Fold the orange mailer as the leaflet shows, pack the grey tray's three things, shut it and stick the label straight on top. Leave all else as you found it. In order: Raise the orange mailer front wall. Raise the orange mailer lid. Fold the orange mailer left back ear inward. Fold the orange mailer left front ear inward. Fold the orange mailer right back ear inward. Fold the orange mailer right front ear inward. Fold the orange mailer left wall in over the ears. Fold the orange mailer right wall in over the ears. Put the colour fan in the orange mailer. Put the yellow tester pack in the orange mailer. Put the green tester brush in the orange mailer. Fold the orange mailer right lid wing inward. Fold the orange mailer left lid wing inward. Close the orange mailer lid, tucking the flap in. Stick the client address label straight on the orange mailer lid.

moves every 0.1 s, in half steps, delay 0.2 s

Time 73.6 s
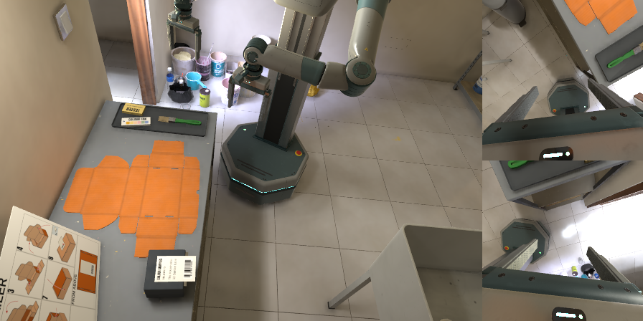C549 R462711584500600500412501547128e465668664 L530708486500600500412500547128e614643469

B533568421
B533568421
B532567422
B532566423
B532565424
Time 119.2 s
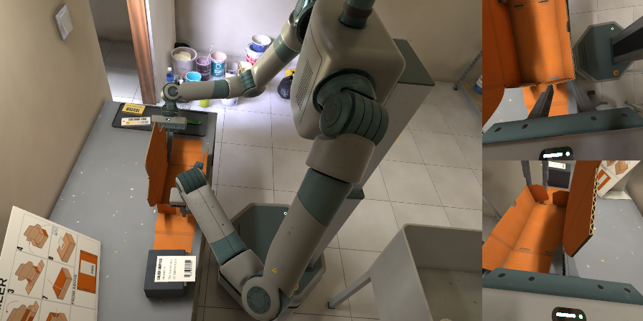C549 R458744446501564424400501499002e537701527 L490743390500598520600500502048e542686310

L466428505500502500540e455488510
L442426517501502502534
L437454527
L451490525500500500500
L474514513
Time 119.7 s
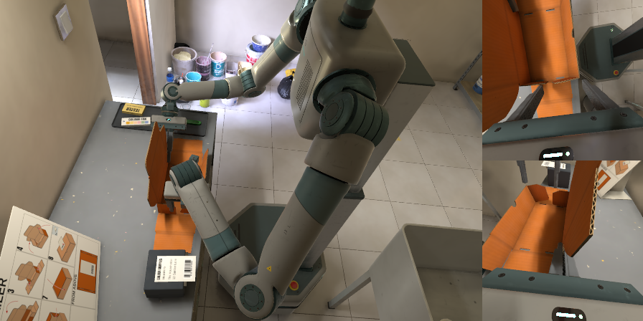C549 R458744446501564424400501499002e537701527 L485734391499598520600500501100e536685311

L495526503
L500526500
L502522499
L500524500501500502484
L496526499
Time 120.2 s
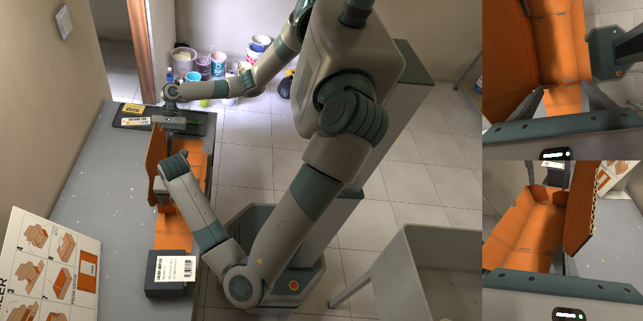C549 R458744446501564424400501499002e537701527 L479734394500598521600499501100e531685315

L492526500499500504468
L491526498
L492526500498500507460
L491526498498498507460
L496528499498500507460
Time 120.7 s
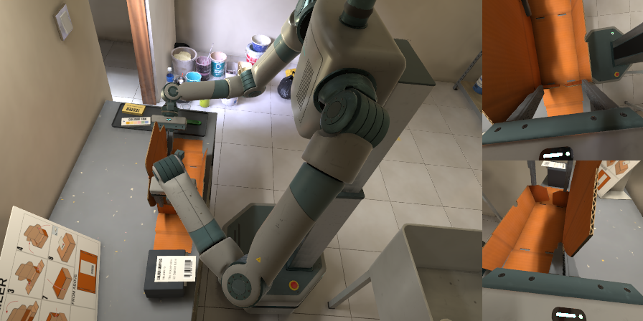C549 R458744446502564424400501499002e537701527 L477735394503598522600497501099e529685316

L512522499
L516520498497500497500
hold
L516520500
hold
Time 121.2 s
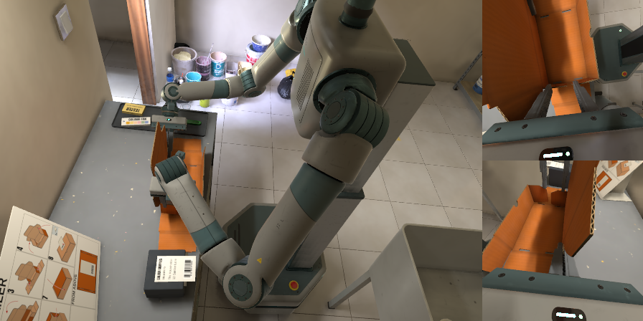C549 R458744446501564424400499497002e537701527 L474736394497598522600503501055e531685316

hold
L514506498
L512494499498500492507
L516482500
L523474500499500496540
L527478501499500498534
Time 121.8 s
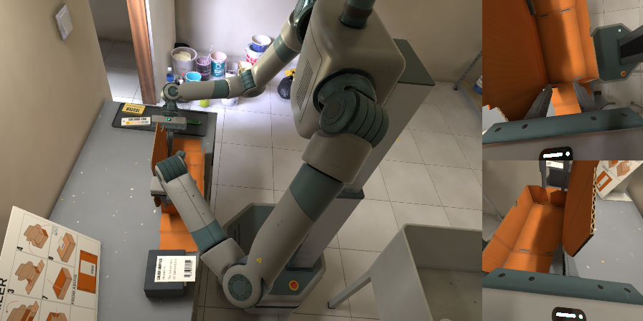C549 R458744446502564424400499497002e537701527 L475736394498598521600502502055e530685316

L532492502
L521498501
L512498499
hold
hold
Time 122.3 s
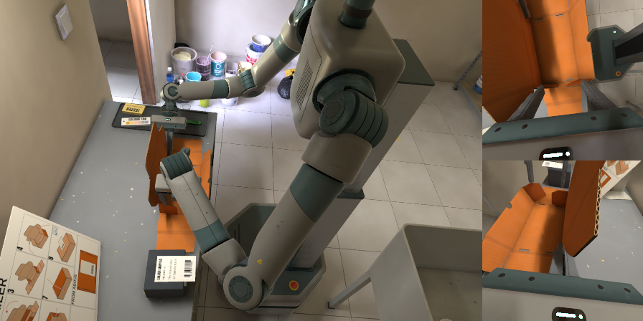C549 R458744446502564423400501498002e537701527 L480732394499598520600500502096e531685315

hold
L507500502500498500516
L514504505500496500500
L514512505
L507518504
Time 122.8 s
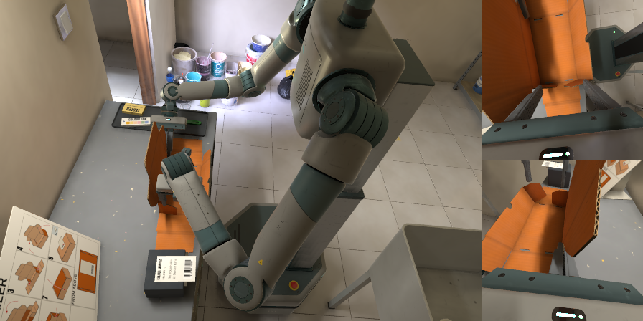C549 R458744446502564423400501498002e537701527 L481732394499598520600500502112e531685314

L500518500
L494516500500500500492
L489516499
L485518500501500502487
L483520498
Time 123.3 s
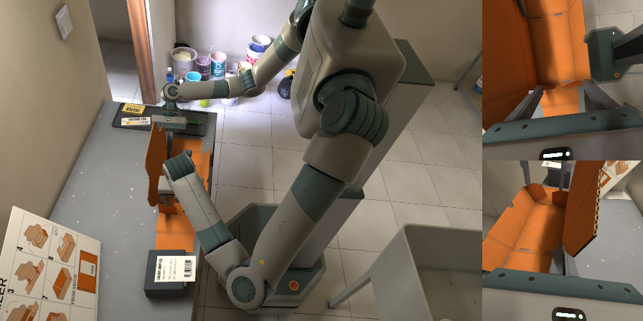C549 R458744446502564423400500498002e537701527 L482735394500598521600499503104e533686315

L485522498499500504487
L487524499
L489524499498500507491
hold
L498522499499500502497
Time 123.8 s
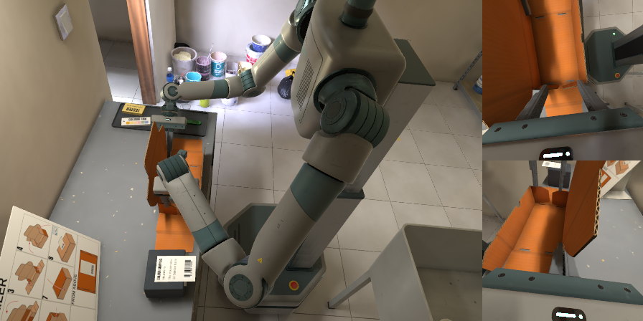C549 R458744446502564423400500498002e537701527 L478736394500598521600499503067e531685316

hold
hold
hold
R502500499499498498518
R507498504499498498538
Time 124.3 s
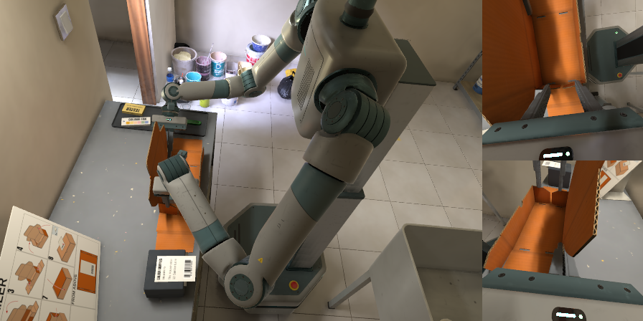C549 R458744446501564423400499498002e537701527 L478736394499598521600500503063e531685316

R515486517
R522476536502500499516
R527484563504500501500
R531502581508500500500
R539512562509508504500
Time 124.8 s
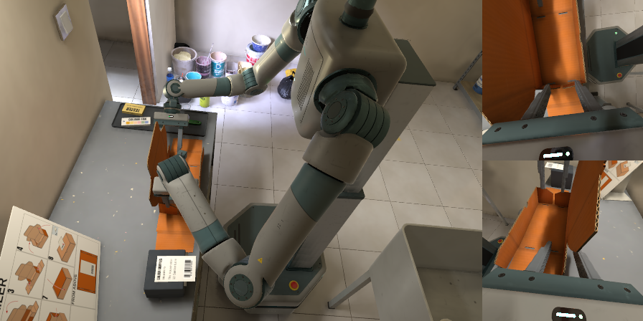C549 R461742450502565424400500498056e539701529 L478736394500598521600500503063e531685316

R544510528512516507500
R548506494516522512500
R545502474519524518500
R541504460520526520500
R537504451522526519497e579532453
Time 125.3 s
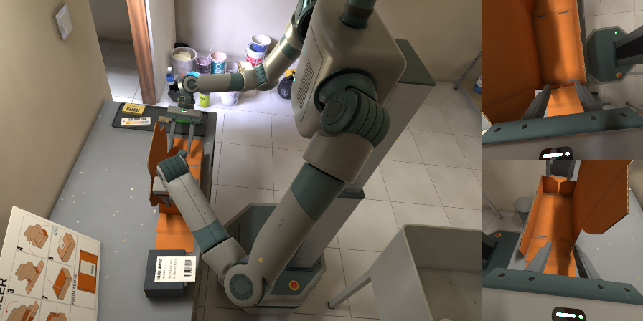C549 R470744459491571430400494507057e551700539 L478736394500598521600499503063e531685316

R523502444525528518500
R508502442529528517486
R488498447527526516500
R472496456524520512489
R460496465521518511500
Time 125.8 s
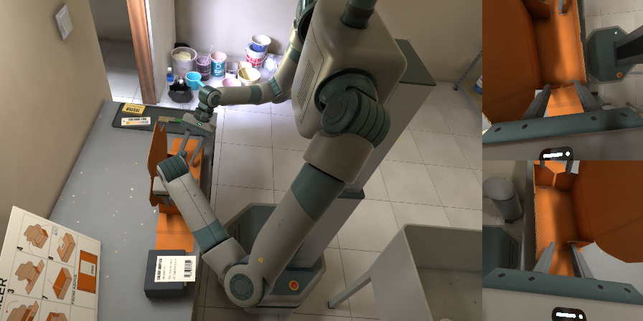C549 R475744449468580449406478524040e567707528 L478736394500598521600500503063e531685316

R453496471521516509490
R455494479516514504500
R462494487511510501500
R476496494
hold
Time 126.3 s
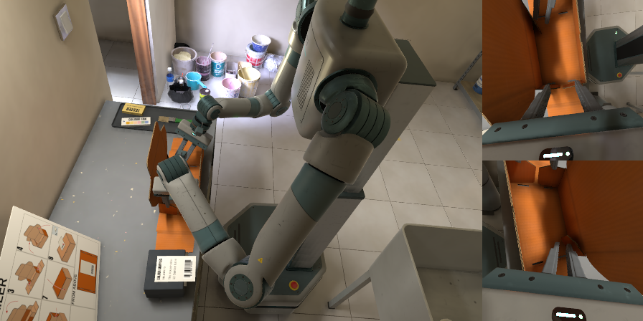C549 R467744442458584466411468532018e563711512 L478736394500598521600500503063e531685316

R496500501500502500500
R498500501500502500496 L500522500
hold
R498500501
hold
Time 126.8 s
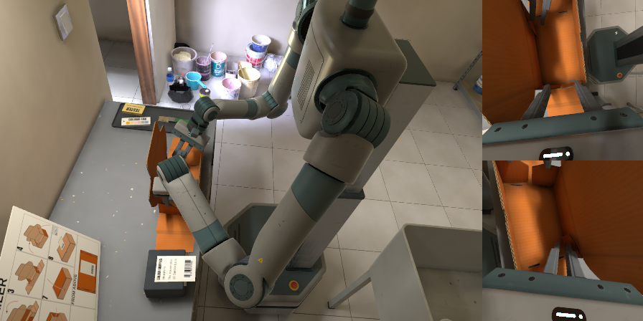C549 R465743441457585468411468533014e560711509 L478736394500598521600500503063e531685316

hold
hold
R501498502500498500500
R512498507499494496500
R527498516500488492500e499496521
R533496533504480483500
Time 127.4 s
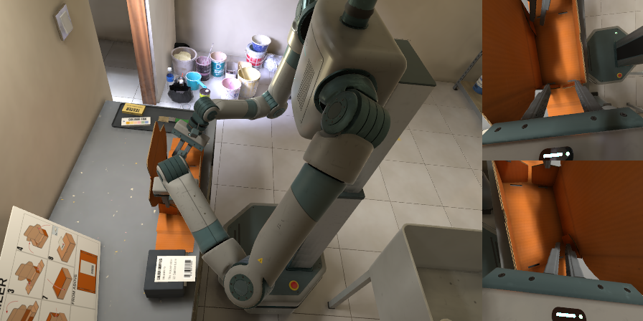C549 R465743442458585468411468532014e560711510 L478736394500598521600500503063e531685316

R530492546507474478500
R516492539505478480500
hold
hold
hold
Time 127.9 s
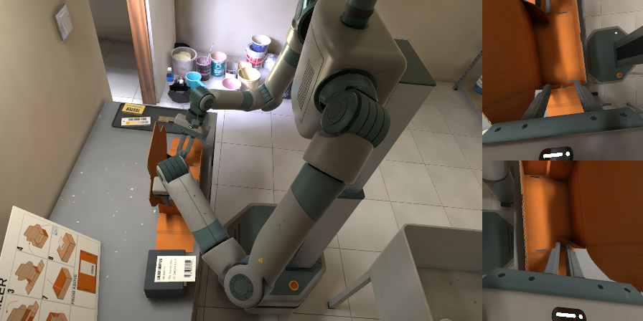C549 R470742448473590465404478519014e555709517 L478736394500598521600500503063e531685316

hold
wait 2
R499502498
R498502499
hold
hold
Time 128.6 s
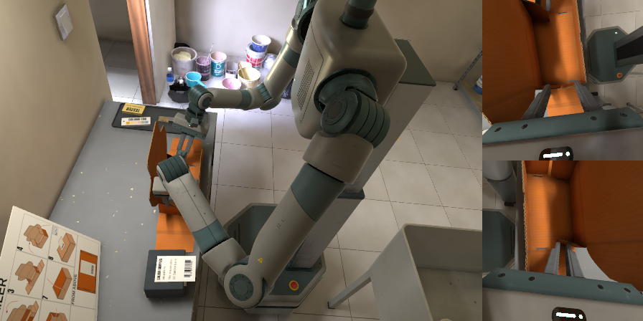C549 R470743449474590465404479518014e554709518 L478736394500598521600500503063e531685316

hold
R509504529508486483486
R523506558515472469500
R542506588520468464500
R563508599519472470500
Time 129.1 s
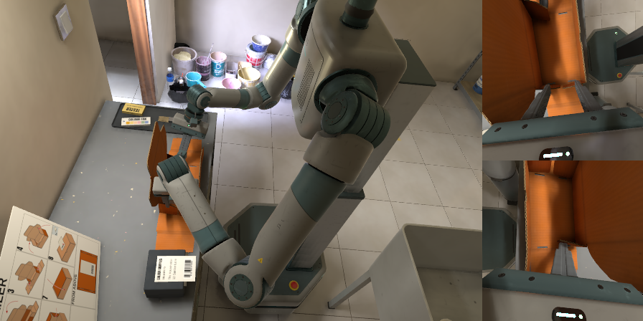C549 R471743451480592466402483513000e552708518 L478736394500598521600500503063e531685316

R583510598518484481500e526482568
R595512587516492490500e560488565
R604510560511498495500e580494552
R607510530508498498500e585496540
R601508501e580502521
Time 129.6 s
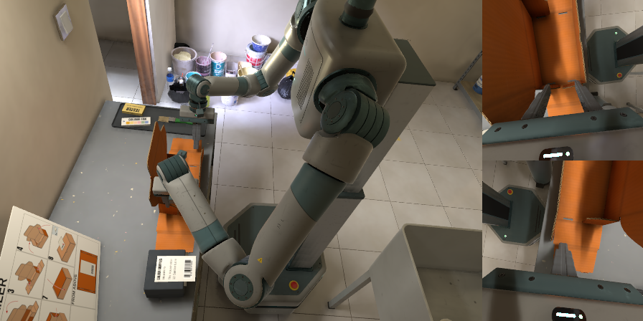C549 R487745471500597477400499498000e551703532 L478736394500598521600500503063e531685316

R588508479
R555506450
R520504433
R475502443
R441502466500500500512
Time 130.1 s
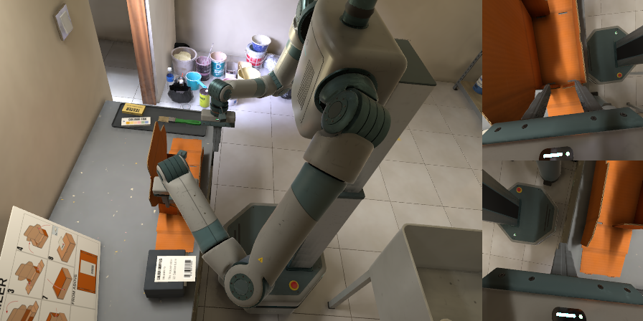C549 R505747468500598479400500497000e566704536 L478736394500598521600500503063e531685316

R437500487
R450500492500500500528
R466500488
R472498478500500500517e476506473
R476498465
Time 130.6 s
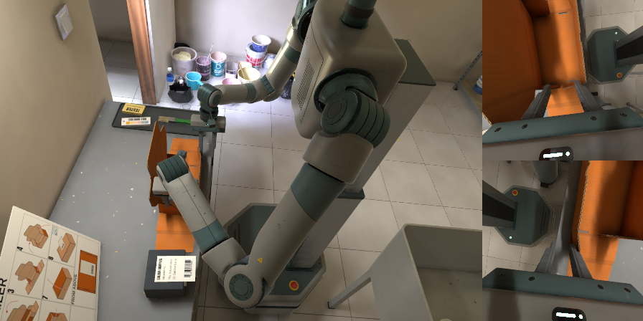C549 R495748462501598480400500497034e557706529 L478736394500598521600500503063e531685316

R482498455500500500512
R489500449
R494498446
R496500445
R497498441496500501485
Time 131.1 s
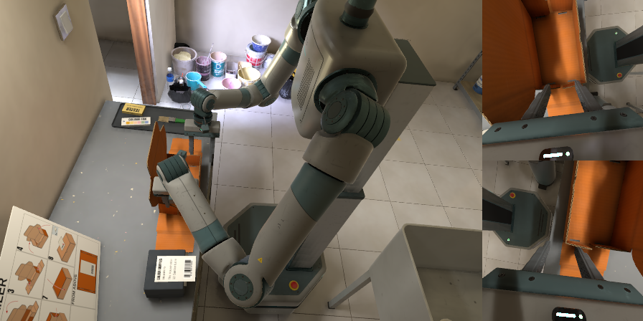C549 R491748454501598481400500497063e551707521 L478736394500598521600499503063e531685316

R496498453
R498500468498500501473
R502500483
R508500492500498500476
R510500497
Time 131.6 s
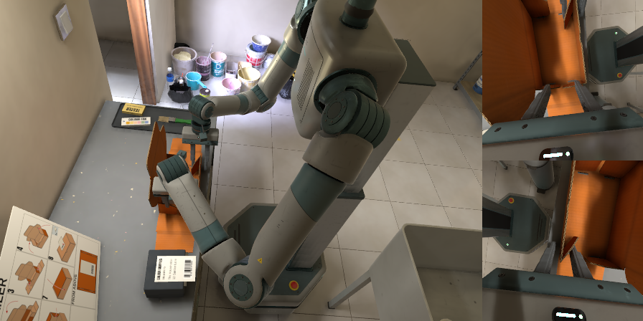C549 R490747444501598480400500498036e548708513 L477736394500598521600500503062e531685316

R510500499500500500488
hold
R504498501500500500517
R497498505
R487496514499498502521
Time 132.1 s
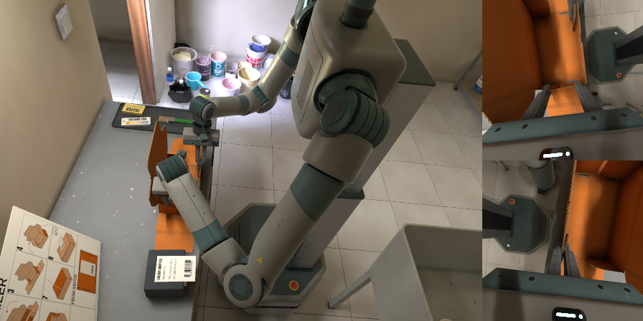C549 R491747443501598480400501498007e548708513 L478736394500598521600499503063e531685316

R484492527
R488488540500498500508
R497480550e493488545
R503474553e491482560
R504478538e490484550
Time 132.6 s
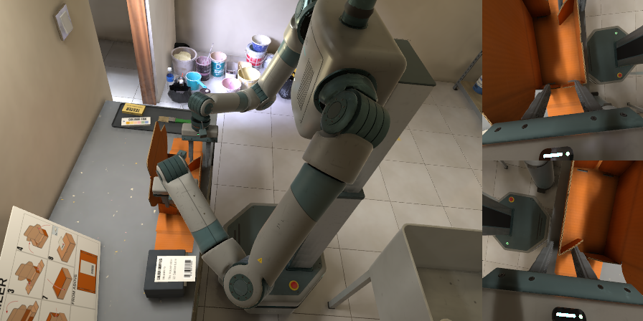C549 R489745450501598479400500497048e547707518 L477736394500598521600500503063e531685316

Re493490529
R502496506500500500500
hold
hold
R494466502501526496500e475490507
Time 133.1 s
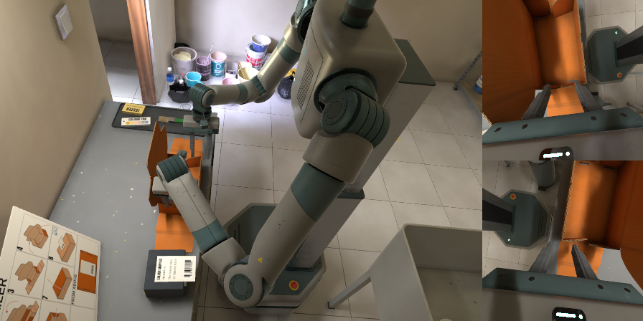C549 R490743455501598479400500497048e546705524 L477736394500598521600500503063e531685316

R490436503504552493496e450480515
R484432500503572495500e441476519
R483456496504576499494e450476521
R481478490502578501500e459480519
R480486489501578504500e461478516
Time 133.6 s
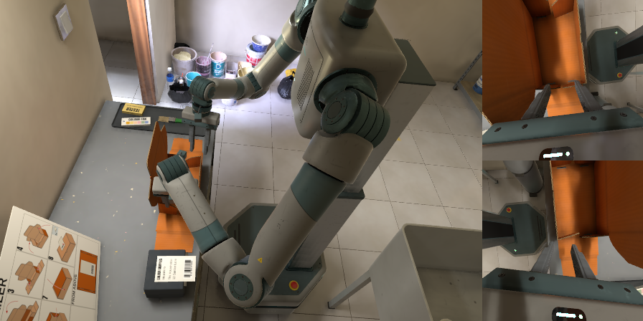C549 R488734455497598481404502527042e540702526 L477736394500598521600500503063e531685316

R482490488502578506500e462480512
R480492489500578506497e464482503 L502522499498498501504
R482494488500576508500e483500482
R482498488498576509500e506518459 L502522499498500501505
R484500488495576512500
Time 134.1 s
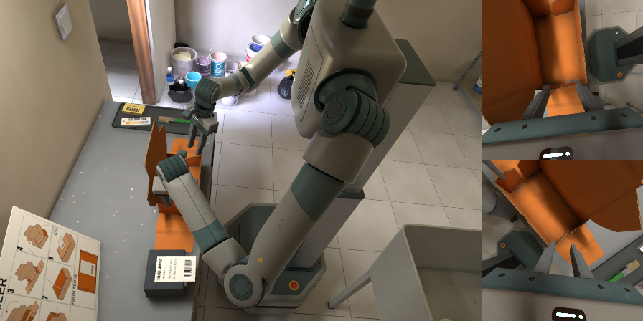C549 R484731453484598488435498576039e532698529 L477736394499598521600500503065e531685316

R483506490493576514500
R481522490492570519500
R477540491492560519497
R472562495495538514500
R468576498498518507494
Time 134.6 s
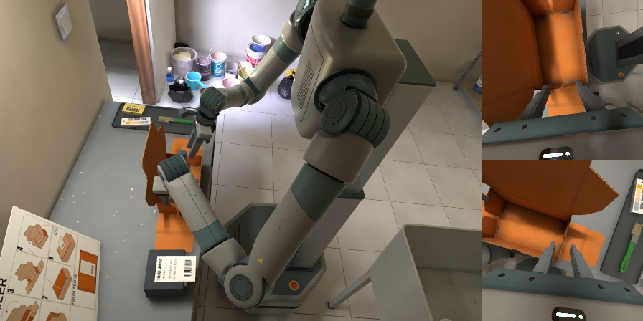C549 R480733450470595497486499599039e537704519 L477735394498598521600501503069e531685316

R473572501
R480556501501500502495
R490532501
R496514499498498501491
hold
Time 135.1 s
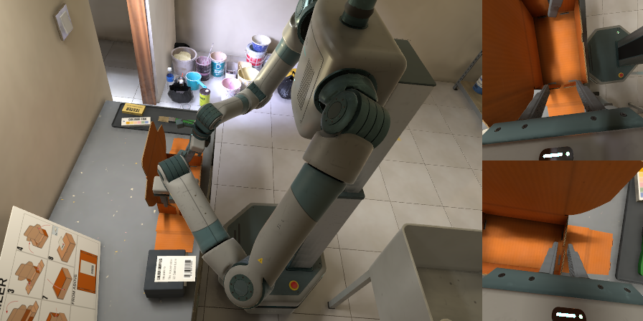C549 R474747450466594500498499600025e544706516 L477735394498598521600501503069e531685316

R500500500500500500484
hold
hold
hold
L506492490501494498497
L505462478505486495481
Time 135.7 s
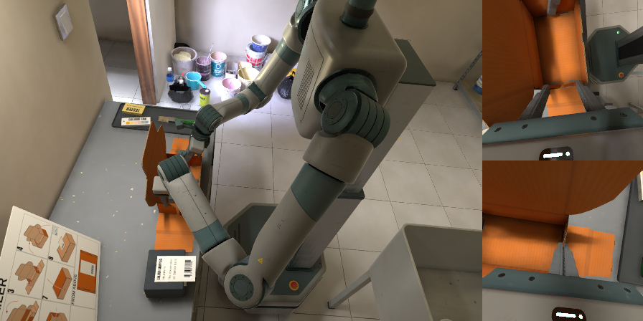C549 R474748450466594499498500600002e544706517 L477735394498598521600501503069e531685316

L507452463510470491500e527490468
L508454452518452489484
R502500501 L511472448521440486500
L508478444523436486488
L507482447523436486500
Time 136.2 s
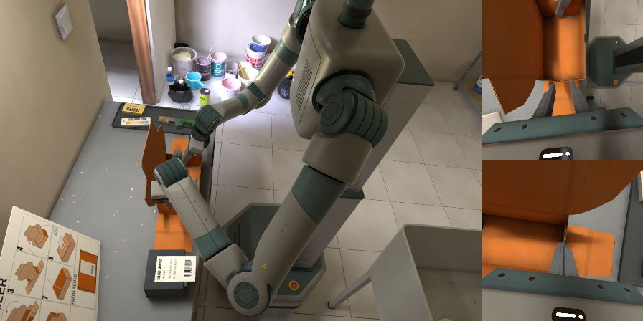C549 R474748449466594499498500600002e544706517 L478730389499597526598496519034e535684311

L505482449523436484493
L504482451520436480500
R501500502500500500500 L504482453519436478497
R501500504494500500500 L503482456519436478500e554500484
R502500506485500500500 L505482457519436477488
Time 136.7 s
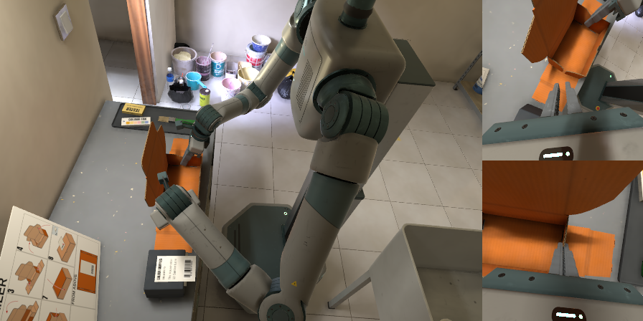C549 R474748449466594499498500600002e544706517 L479725377494591541577478561015e550682301

R503500505479500499500 L504482460519438477500
R502500506477500500500e521494540 L504482460516438475500
R501500504475500500500 L503484458516438475500
R502500506475500500500 L503492456516438475500
R501502504475500500500 L500514452513450480500
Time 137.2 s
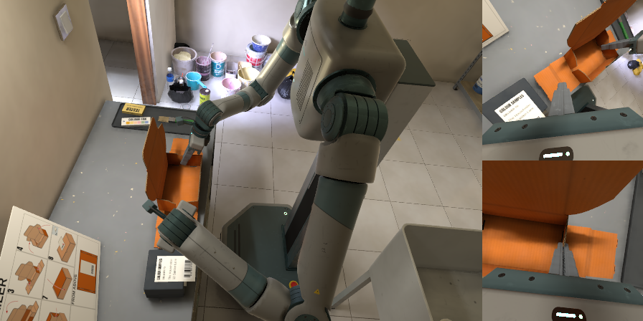C549 R474748450466594490498510599002e547706522 L479721367488586549535458584000e562681298

R502502506477500500500 L496534453509466487500
L496532468505482495500
R501500502492500500500 L498520484501492498500
hold
hold
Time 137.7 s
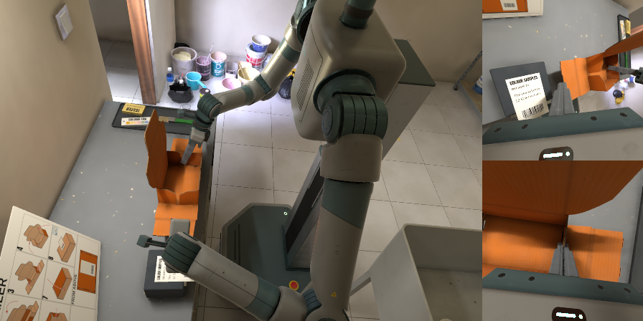C549 R474748451467591474498526596002e552704529 L479725357482584552499447585000e571681297

hold
hold
hold
L501524512e503518518
L502548522
L502558531
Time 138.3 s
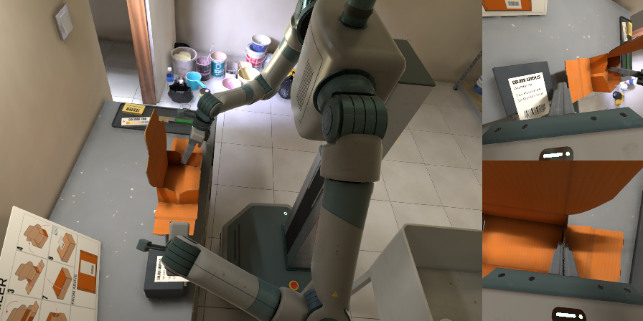C549 R474748451467591474498527596002e552704530 L479726357482584552498447585000e571681297

L501544527
L502510522
R502500501500500500500 L502480516
R502502499504500501500 L500464516
R502500499511500501500 L501468518
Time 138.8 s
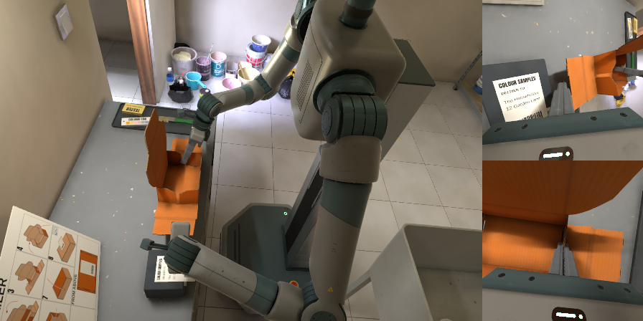C549 R474748451467591474498527596002e552704529 L479734362482584552498447585000e572686302

R501502498516500500500 L502476522
R501500498521500501500 L503482526
R501502498523500500500 L502488531496500499500
R501500498523500500500 L500492531492500500500
R501502498521500501500 L500496531485500500500
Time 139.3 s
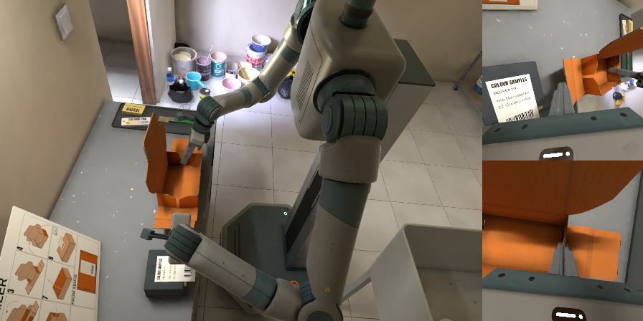C549 R474748450466593484498517599002e550705526 L479728366482584551498448585000e570686302

R502500499521500501500 L501498529477500500518
R502500501518500499500 L502492531469500500500
R502502501516502500500 L502486532465500499518
L499476537461500500500
L500472541456500499520e398510545
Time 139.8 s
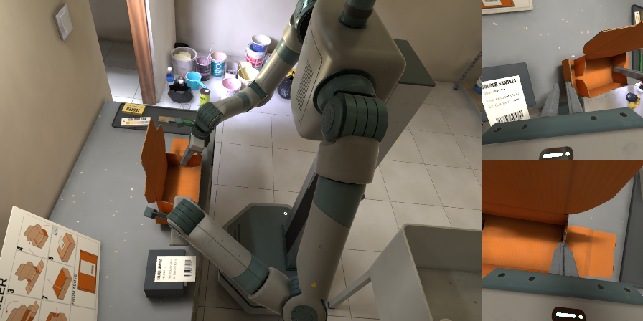C549 R474747450465594496497504600002e545706519 L479728372482591537498462592032e563689306

L499470544456500499500e386500546
L501474543460500498500e387490544
R503502503501500498500 L500482531473500499500e419490531
hold
hold
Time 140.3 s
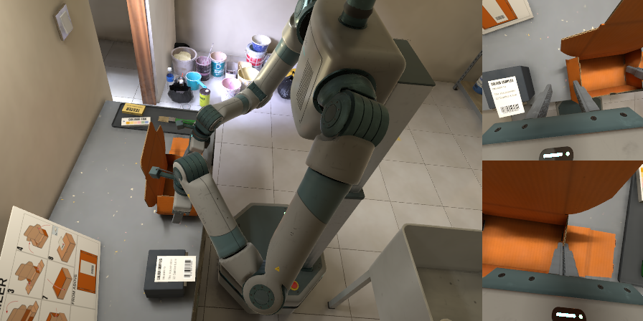C549 R474748449465594499498500600002e544706517 L478723381483598508498491600055e542690315

R502502501
hold
hold
L502498516494500500511e476496510
L500500533490500501513e454490520
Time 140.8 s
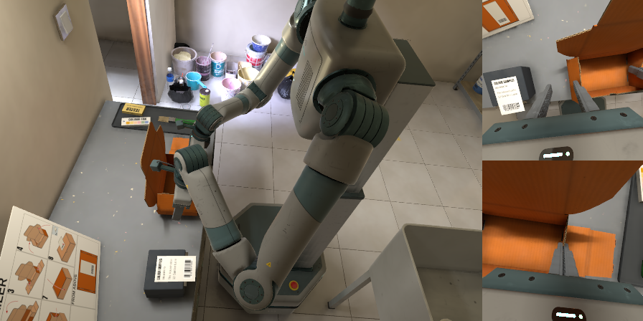C549 R474748449465594499498500600002e544706517 L478722382483598505498495600055e537689317

L500510548490502501500e444488525
L501522551e452488521
L502534549e464490513
L502544541e473490509
L502550531e488498509
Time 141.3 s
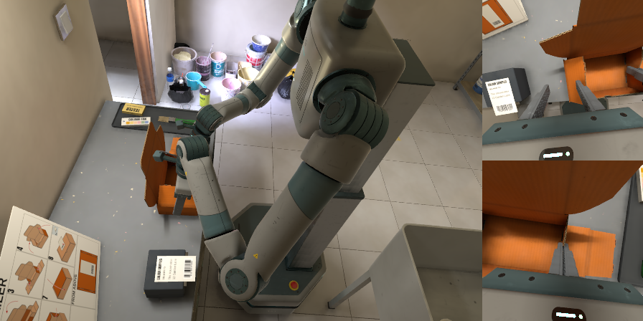C549 R474748449465594499498500600002e544706517 L478724390482598499498500600068e529687320

L500552523e501506512
L501550518e508512514
L502546516
L503542510500500508500
L503540505499500519496
